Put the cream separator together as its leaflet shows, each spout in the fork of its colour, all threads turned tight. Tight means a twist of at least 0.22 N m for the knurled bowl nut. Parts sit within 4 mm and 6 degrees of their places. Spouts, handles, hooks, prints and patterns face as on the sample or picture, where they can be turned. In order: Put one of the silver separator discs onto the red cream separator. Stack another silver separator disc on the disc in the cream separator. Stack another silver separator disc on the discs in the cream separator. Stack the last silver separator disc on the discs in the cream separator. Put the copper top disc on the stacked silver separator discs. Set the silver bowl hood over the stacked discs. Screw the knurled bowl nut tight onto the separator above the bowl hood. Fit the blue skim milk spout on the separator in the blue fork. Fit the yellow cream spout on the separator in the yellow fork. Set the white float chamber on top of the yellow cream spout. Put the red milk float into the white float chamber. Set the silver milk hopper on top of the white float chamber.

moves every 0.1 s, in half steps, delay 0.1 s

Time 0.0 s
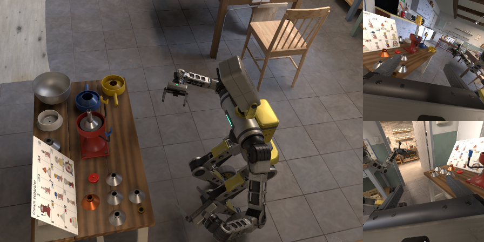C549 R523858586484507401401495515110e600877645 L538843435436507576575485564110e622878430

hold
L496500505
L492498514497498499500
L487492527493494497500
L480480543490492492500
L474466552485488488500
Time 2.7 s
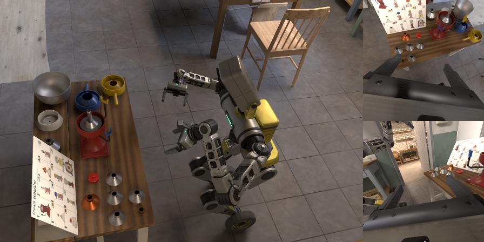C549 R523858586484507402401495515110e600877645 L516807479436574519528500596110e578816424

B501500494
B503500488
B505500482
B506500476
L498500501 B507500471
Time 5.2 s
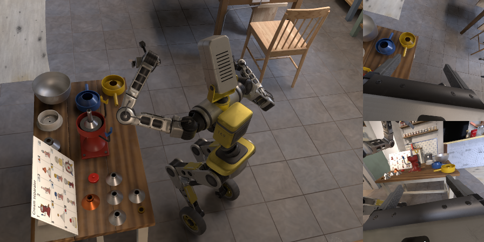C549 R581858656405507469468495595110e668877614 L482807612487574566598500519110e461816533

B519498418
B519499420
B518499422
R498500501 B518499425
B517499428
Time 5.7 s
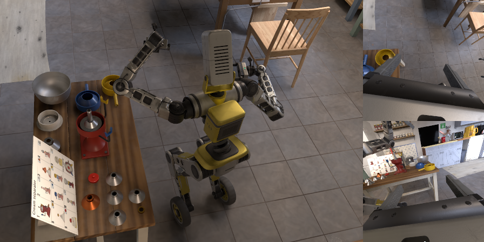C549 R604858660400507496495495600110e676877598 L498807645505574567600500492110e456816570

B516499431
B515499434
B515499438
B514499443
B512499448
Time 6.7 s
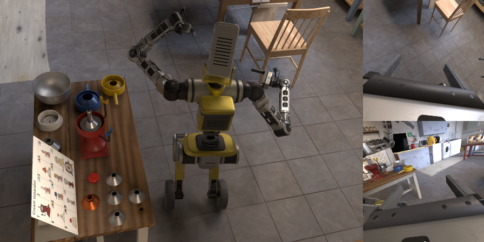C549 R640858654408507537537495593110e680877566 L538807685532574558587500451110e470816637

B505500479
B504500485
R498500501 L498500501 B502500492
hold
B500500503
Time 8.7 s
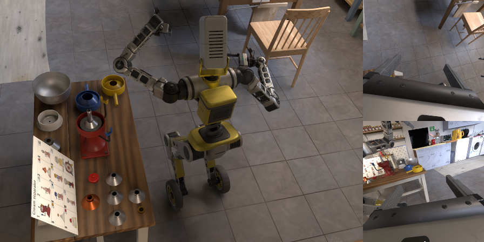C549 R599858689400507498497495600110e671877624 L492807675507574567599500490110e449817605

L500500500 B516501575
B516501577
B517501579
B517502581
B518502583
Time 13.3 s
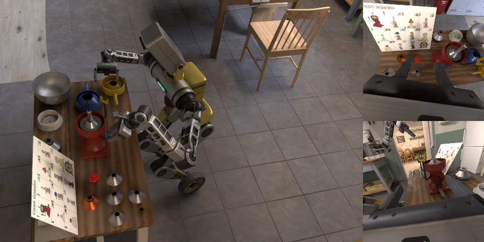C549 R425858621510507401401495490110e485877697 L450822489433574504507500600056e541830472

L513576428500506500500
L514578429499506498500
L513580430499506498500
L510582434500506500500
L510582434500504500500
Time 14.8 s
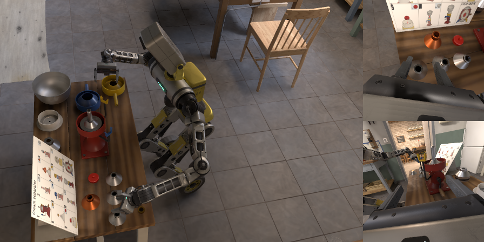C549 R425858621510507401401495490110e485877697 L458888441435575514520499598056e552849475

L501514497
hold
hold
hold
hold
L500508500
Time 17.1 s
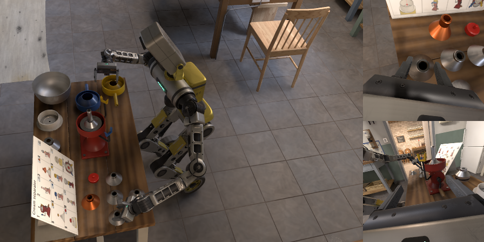C549 R425858621510507401401495490110e485877697 L458903440435575513521501598039e551854477

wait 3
L500500500500500500492
hold
hold
L500488500
L500472500
L497448507500498500500
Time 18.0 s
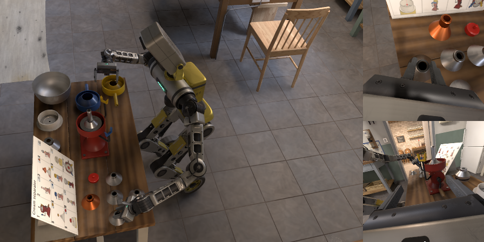C549 R425858621510507401401495490110e485877697 L458902440435575513521501598033e551853477

L494428516
L486414530500498500500
L482410542
L478412552502496499500
L474416557
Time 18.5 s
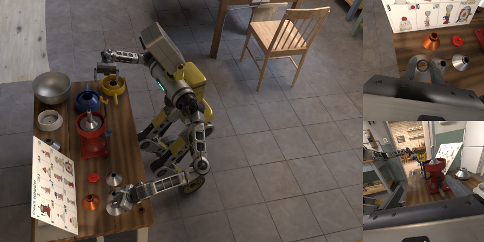C549 R425858621510507401401495490110e485877697 L455880448435575511519501598033e554845474

L473420562501496502500
L471424566501496502500
L470428569500496500500
L468432572500496500500
L467436575500494500500
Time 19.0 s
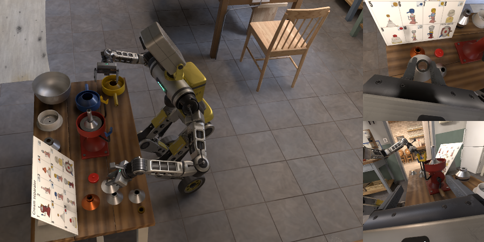C549 R425858621510507401401495490110e485877697 L447860465435575509514501599033e549841473

L467438578500494500500
L463442580501494502500
L463444580503494501500
L464448582502494499500
L464450585500494500500e427472508
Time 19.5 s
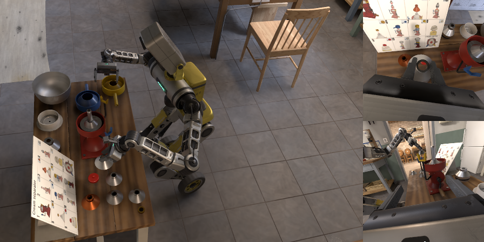C549 R425858621510507401401495490110e485877697 L439845485434575506509500600033e538839473

L463454587500494500500
L461458588500496500500
L461462588500496500500
L461464588500494500500
L461468591
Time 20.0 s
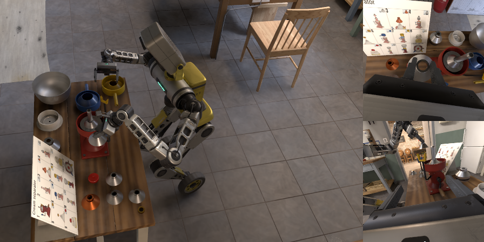C549 R425858621510507401401495490110e485878697 L428832511434576502503501600033e512830479

L461472591501496502500
L466478581
L471484566500498500500
L479492546500498500500
L488494529
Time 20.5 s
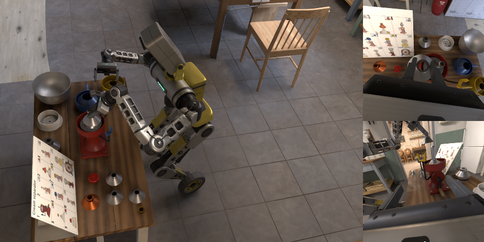C549 R425858621510507401401495490110e485878697 L419826531434575500500500600033e498824488

L496498512
hold
hold
hold
hold
L493498511
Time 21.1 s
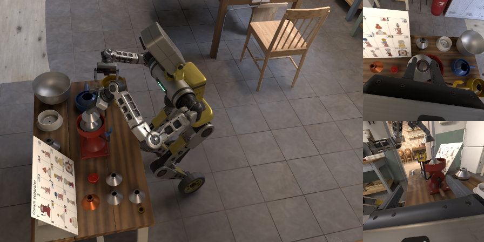C549 R425858621510507401401495490110e485878697 L418825535434575499500500600033e496823491

L488498526
L481502548499498498500
L476508560
L479522553499498498500
L487534532501498497500
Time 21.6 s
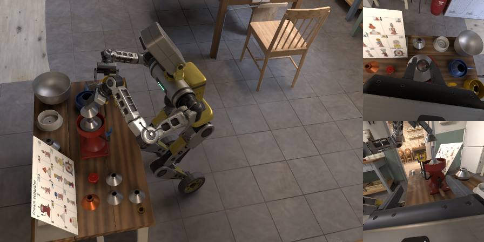C549 R425858621510507401401495490110e485878697 L413827545435576498499501600033e488821499

L494544513
L499548506
L500542500
L502534499
L500530500
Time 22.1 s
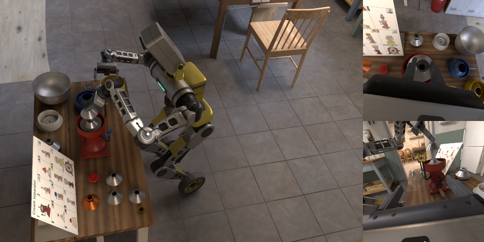C549 R425858621510507401401495490110e485878697 L412838548436577498498501600033e488827498

L500534500
L500544500
L499554498
L500554500
L500548500
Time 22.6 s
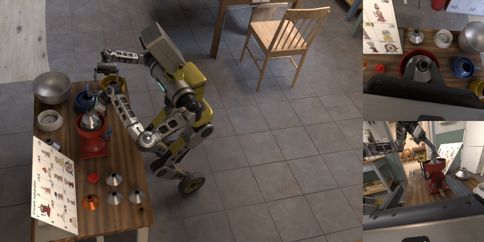C549 R425858621510507401401495490110e485878697 L412850548436577498498501600033e490834497

L500536500
L500524500
L500510500
hold
hold
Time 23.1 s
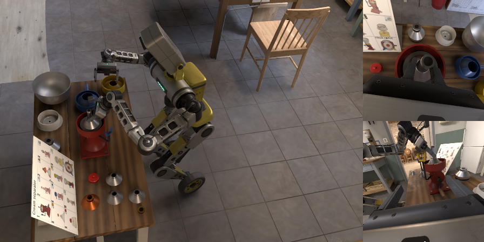C549 R425858621510507401401495490110e485878697 L412856548436577498498501600033e491837496

hold
hold
L500502500499500498519
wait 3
L504494500
L509484499
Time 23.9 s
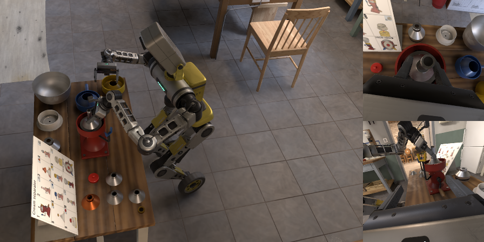C549 R425858621510507401401495490110e485878697 L412857548436577498498501600052e491837496

L516468499
L524452501
L532446499500498500500
L537450491500496500500
L543462470500490500504
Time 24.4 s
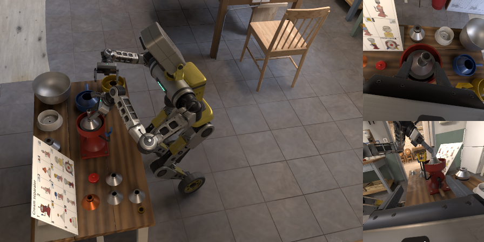C549 R425858621510507401401495490110e485878697 L419846548436577497497501600052e492831494

L553478445500482500500
L559494425499476498500
L562506415501472497500
L563516413501468497500
L561524414501466497500e569500459
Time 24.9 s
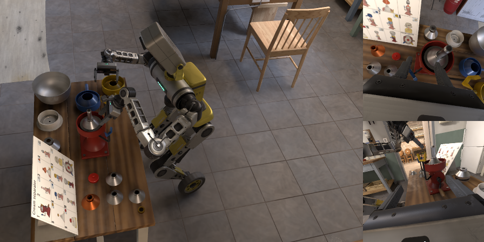C549 R425858621510507401401495490110e485878697 L434842530438577485477501597056e506831483

L557528419499464498500e571492460
L555528423500464500500
L551528427502464499500
L549528431501464497500
L548532434501464497500e552492486
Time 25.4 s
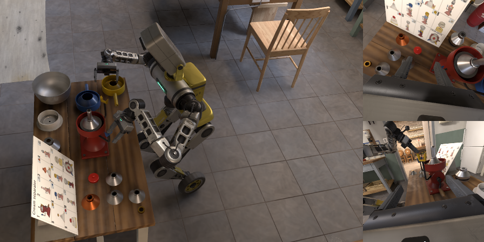C549 R425858621510507401401495490110e485878697 L449850509447578466446500584056e523832475

L548534437501464497500e556490484
L548536437500464500500e550502490
L549540438502464499500e548516493
L549542436502462499500e549512495
L551548435502462499500
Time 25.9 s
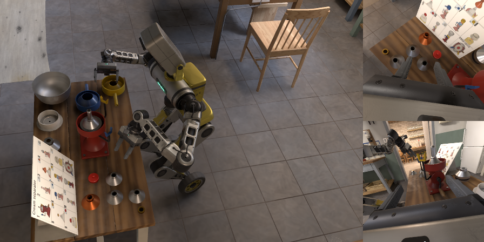C549 R425858621510507401401495490110e485877697 L462860491462579451421500561056e537833472

L551556435502464499500
L553562434500466500500
L550568437500470500500
L546572445502474499500
L536570456502478499500
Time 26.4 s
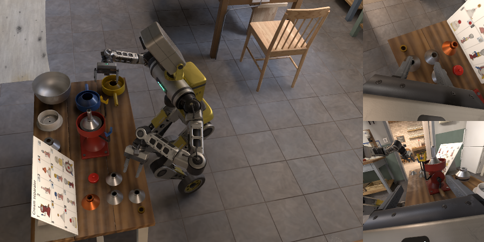C549 R425858621510507401401495490110e485877697 L475875475478579443407500536056e550836472

L526564470499482498500
L514548484500488500500
L506532494500492500500
L503518498
hold
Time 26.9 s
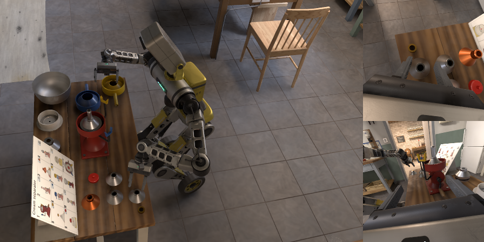C549 R425858621510507401401495490110e485877697 L481890468488580441402501521056e554840473

hold
hold
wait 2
L501508502
L502520503
L500534504
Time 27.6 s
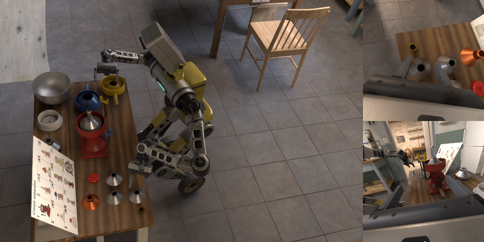C549 R425858621510507401401495490110e485877697 L481892468488580441402501521056e554840473

L499544503501498502500
L501542502
L500534500
L500524500
L500516500
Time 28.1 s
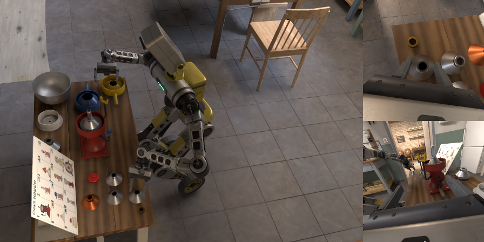C549 R425858621510507401401495490110e485877697 L481902468488580441402500520056e553844474

L500508500
hold
hold
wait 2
L500500500500500500471
Le496492498
